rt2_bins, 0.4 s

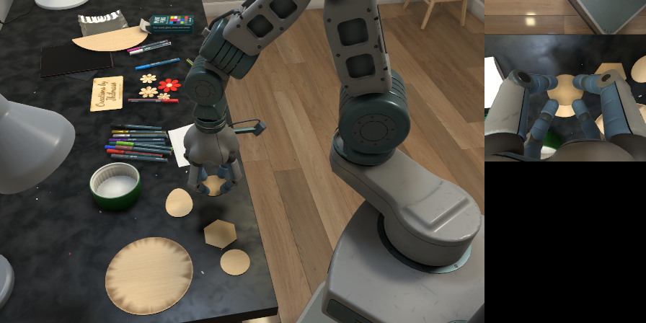R 475 62 71, 0 0 -100, 0 100 0, 39, tips 0 -29 158, 29 0 158, 0 29 158, -29 0 158. Camera 76 542 760, 39 -58 -71, -82 -57 1

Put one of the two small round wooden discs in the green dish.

0 132 131 130 128 128 128 217 128 128 128 128 128 128 128 128 128 128 128 128
